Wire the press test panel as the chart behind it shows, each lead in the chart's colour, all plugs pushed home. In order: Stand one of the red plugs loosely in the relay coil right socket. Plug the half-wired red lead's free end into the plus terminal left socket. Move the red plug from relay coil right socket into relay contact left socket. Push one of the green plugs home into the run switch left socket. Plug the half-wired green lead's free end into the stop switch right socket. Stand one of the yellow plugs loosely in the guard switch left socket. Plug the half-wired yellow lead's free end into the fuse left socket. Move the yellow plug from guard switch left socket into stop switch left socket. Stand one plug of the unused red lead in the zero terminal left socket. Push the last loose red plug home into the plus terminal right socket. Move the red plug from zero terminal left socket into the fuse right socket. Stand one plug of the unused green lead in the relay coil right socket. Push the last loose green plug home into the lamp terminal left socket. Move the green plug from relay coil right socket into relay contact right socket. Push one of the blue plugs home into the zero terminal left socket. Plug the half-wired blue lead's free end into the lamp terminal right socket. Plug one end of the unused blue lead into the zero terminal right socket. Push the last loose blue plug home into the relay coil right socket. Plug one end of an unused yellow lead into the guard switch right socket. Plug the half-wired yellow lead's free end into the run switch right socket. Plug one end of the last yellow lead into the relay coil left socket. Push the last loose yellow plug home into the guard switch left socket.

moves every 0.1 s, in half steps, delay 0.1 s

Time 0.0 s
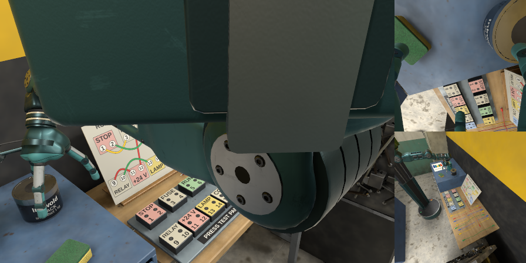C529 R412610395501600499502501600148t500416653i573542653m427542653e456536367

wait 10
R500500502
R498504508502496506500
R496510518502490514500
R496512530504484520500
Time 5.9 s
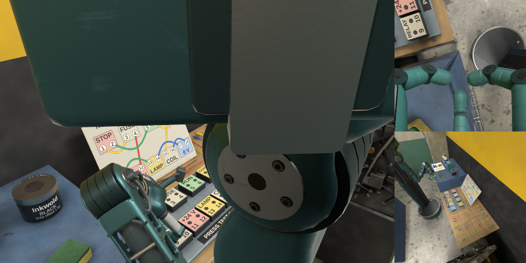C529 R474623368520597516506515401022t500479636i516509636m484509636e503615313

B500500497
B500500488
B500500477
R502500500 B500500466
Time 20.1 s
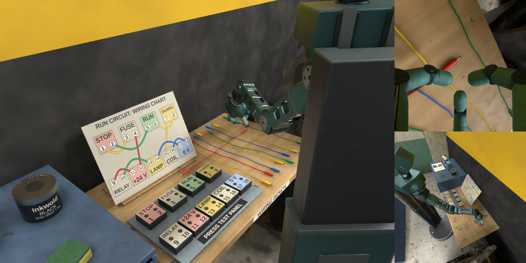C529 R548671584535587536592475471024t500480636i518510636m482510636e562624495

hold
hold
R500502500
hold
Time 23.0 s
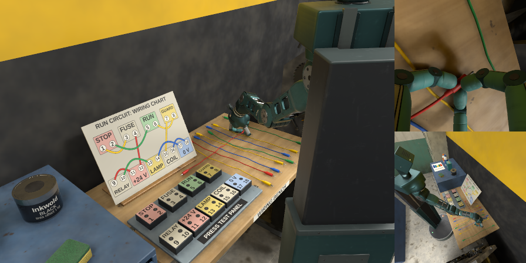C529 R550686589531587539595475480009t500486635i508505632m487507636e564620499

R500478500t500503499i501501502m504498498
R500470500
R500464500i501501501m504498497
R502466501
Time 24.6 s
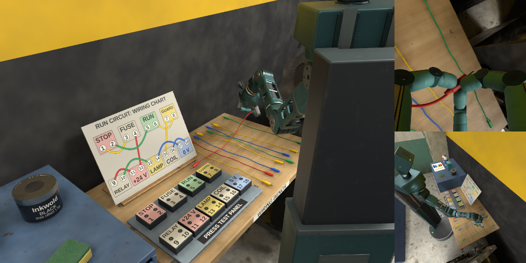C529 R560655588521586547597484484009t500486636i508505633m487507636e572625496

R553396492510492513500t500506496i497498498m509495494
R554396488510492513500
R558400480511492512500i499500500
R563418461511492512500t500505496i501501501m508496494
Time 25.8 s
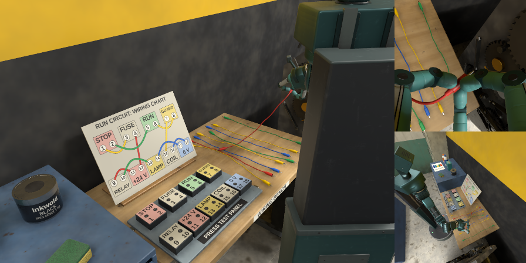C529 R593622559490574567599512501008t500486636i508504632m488507636e599632482

R499502502t500503498i501501502m504497496
Ri501501502
Ri500501501m505497496
R498502499i499500500
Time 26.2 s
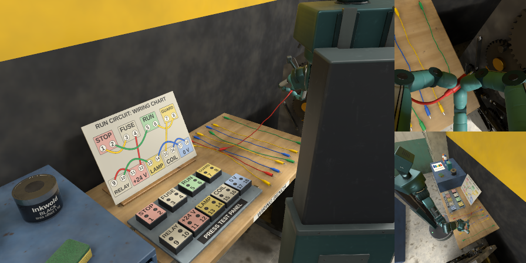C529 R593623560490574566599512501009t500486636i509505634m487507636e599632483

R488512490
R474522478500496500500
R461534465500492500500
R450542456500488500500
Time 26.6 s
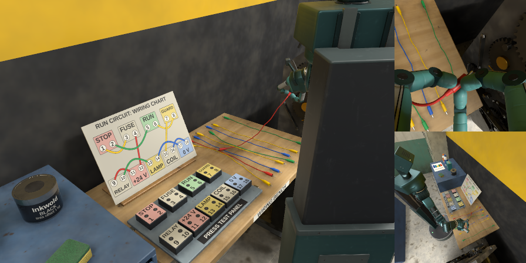C529 R589626556489574566599512503009t500486636i508505633m487507636e595636477

R446546453500484500500
R444550451500482500500
R444552451500484500500
R443550450500484500500
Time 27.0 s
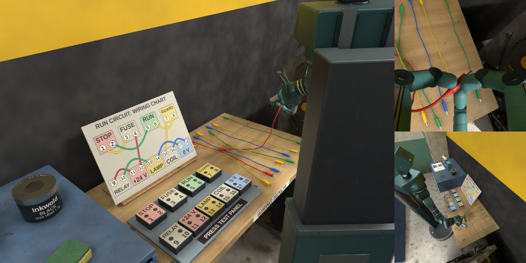C529 R577637545482574565598512515009t500486636i508505633m487507636e588643465

R446546453500484500500
R452542458499484502500
R463534467499488502500
R472526477500492500500
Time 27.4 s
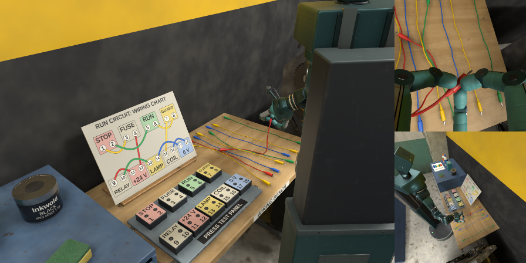C529 R566647535474574562596512526009t500486636i508505633m487507636e583647453

R486514489
R495504496497498500500
hold
hold
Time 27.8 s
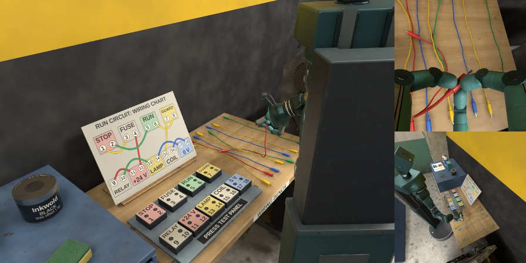C529 R563649533472574561595512528009t500486636i508505633m487507636e582647452

hold
hold
R500498500
hold
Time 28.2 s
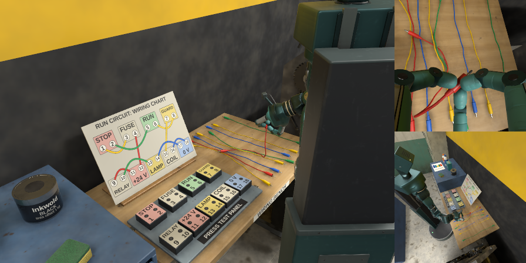C529 R563649533472575561595512528009t500486636i508505633m487507636e582647452

Ri499501499m504498497
hold
hold
Ri499501500m505498496
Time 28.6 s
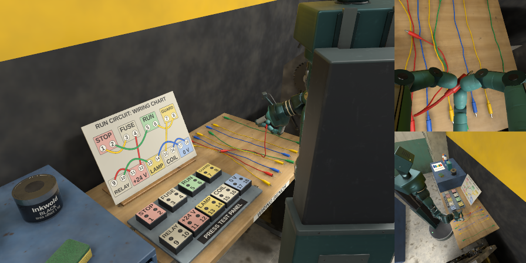C529 R563649533472575561595512528008t500486636i508505632m487507636e582647452

Ri499500500m506497496
Ri499500500m506497496
R500494500i499500500m506497496
R500482500i499501500m506497496e500484497
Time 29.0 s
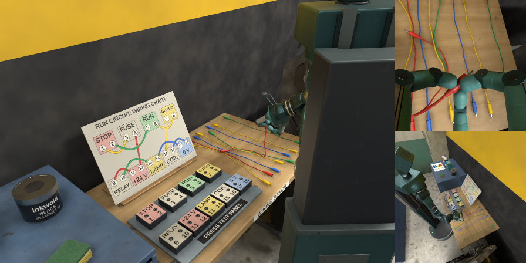C529 R563649533472575561595512528008t500486636i508504632m487507636e582647452

R500466500e498466496
R500454500e498456499
R500448500e502456504
R500450500e500458503
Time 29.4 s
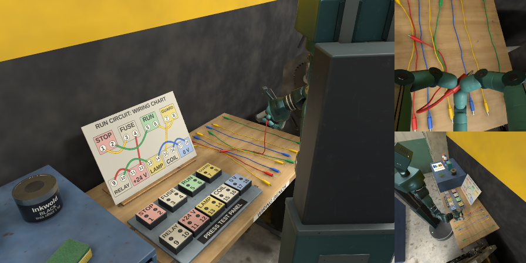C529 R563641533472575561595512528008t500486636i507504632m488507636e582638453

R500456500i500501501m505497496e500460500
R500458500e498460499
R500458500e500460497
R500464500e499460494
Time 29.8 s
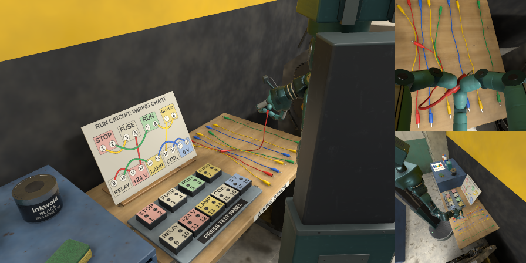C529 R563630533472575561595512528008t500486636i508504632m488507636e582629453

R500476500e496464489
R500490500
hold
hold
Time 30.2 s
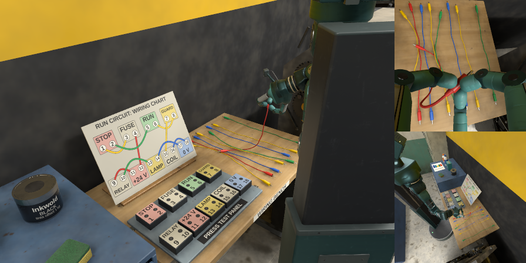C529 R563626533472575561595512528008t500486636i508504632m488507636e582624452

hold
hold
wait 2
Ri500501500
R490504490500498497500i500501500
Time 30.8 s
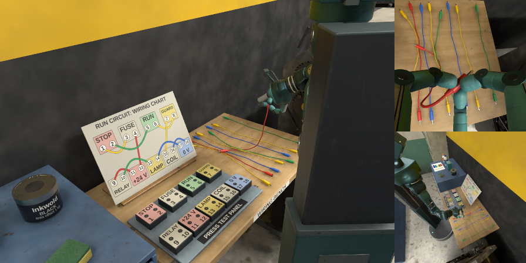C529 R563626533472575561595512528008t500486636i508504632m488507636e582624452

R469510472497492495500i499501500
R449516452492486491500t500504497i499501501m506497496
R431522436487482487500i499501501
R422526428486480486500i499501500
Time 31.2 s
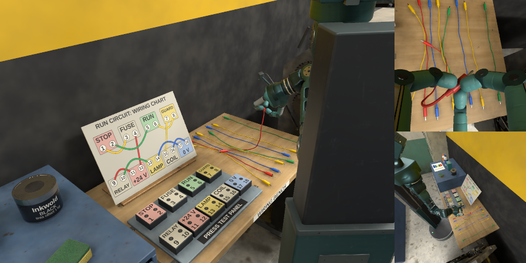C529 R555629525472578556593508535008t500486636i508505632m488507636e579625447

R419526425486480486500i498501500m506497495
R420526424485478487500t500505497i498500500m507496495
R419528423483476486500t500505496i497500499m508496494
R417528424484476484500t500506496i497500500m508496494
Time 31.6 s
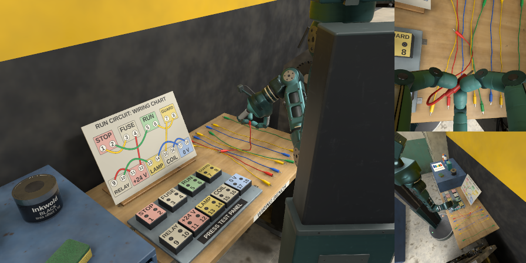C529 R538635508474587542587502548008t500486636i507504632m487507636e577626441

R417528424484476484500i498501500
R417528424481476485500t500505496i500502501m508496494
R416528426481476485500i501502502m507496495
R416530426481476485500t500504497i501503503m506497495
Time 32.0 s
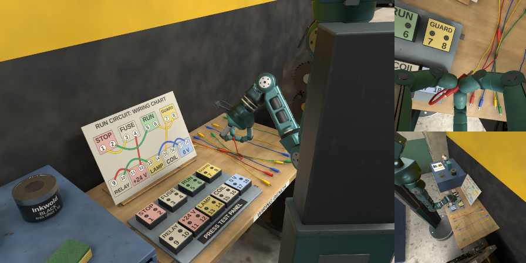C529 R520642491480594527578498563007t500487636i506504631m487507636e574626442

R418534427483474483500i501502502
R426550436481474482500i500502501m507497495
R440574450478474482500i499501500
R460592470480476483500i498501500
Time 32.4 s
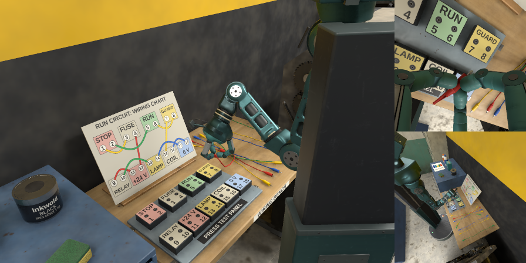C529 R504652475491599512564497577008t500487636i508505633m487507636e565624446

R479600491485478487500t500505496i498501499m507496494
R493590502489486491500i498501499
R499570504495494496500i498501500
R499546504497498500500i498501500m508496494
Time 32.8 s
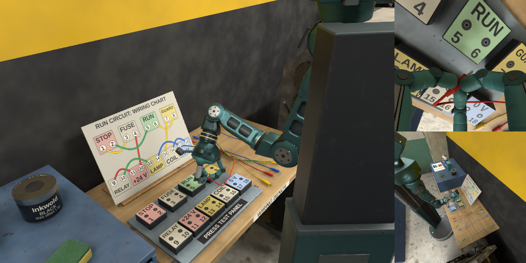C529 R500672472500600501553499585008t500487635i508504632m488507636e562624448

R497520510t500506496i497500500m509495493
R493498515t500505496i498501501m508496494
R493486515t500504497i500502502m506497495
R492484516i501503502m507497495
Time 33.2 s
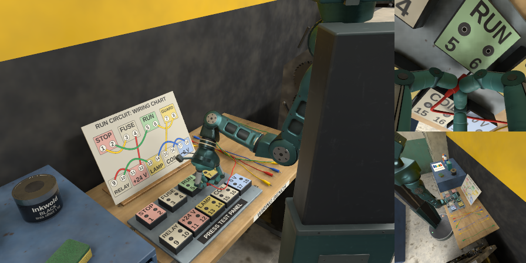C529 R499676474500600500552500585007t500487635i507504632m487507636e560623450

R490486518t500503498i501501500m505498496
R489490520t500502498i502501500m505498497
R488494521m505498497
R490496515m505498497
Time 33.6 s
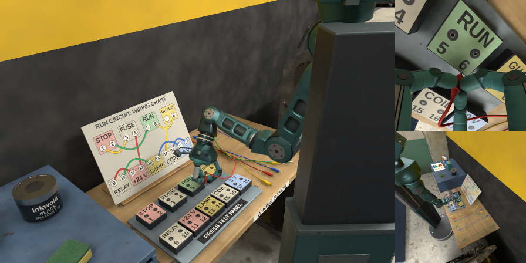C529 R497673478500600500552500585009t500487635i509505633m487507636e557622453

Rt500502499m504498497
R501496498t500503499i497499499m505497497
R504488493t500504498i496498498m506496496
R502480494
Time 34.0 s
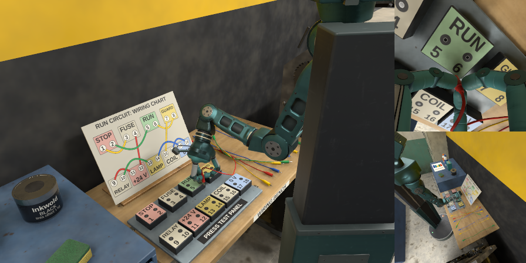C529 R496672480500600500552500585009t500487635i509505634m488507635e557622453

R496478499t500504498i496498498m507496496
R485484509
R472492518
R467498522t500505498
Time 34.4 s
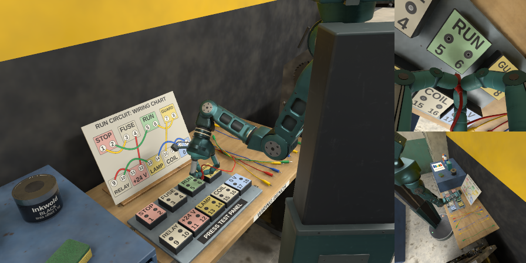C529 R494668480500600500552500585008t500487635i509505633m488507636e554620456

R469502519
R480502512
hold
hold
